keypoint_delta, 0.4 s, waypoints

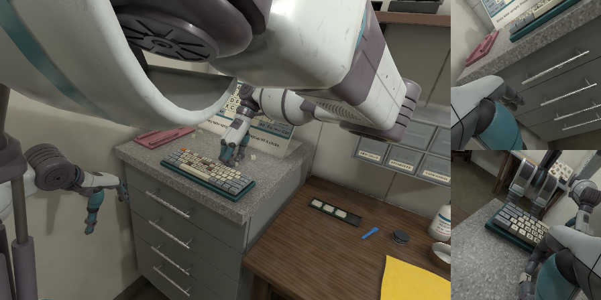R 57 461 771, 0 100 0, -63 0 -77, 3, tips 24 41 133, 27 74 136, 8 55 91. L -314 550 603, -1 100 2, -36 2 -93, 119, tips 22 14 152, 30 -130 154, 6 -130 154. Base. Camera 1332, 3 47 88, 100 -7 0

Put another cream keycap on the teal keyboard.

R500495500497499496503499503t500501500i500499500m500500500 L500500500t500500500m500500500 B500500500
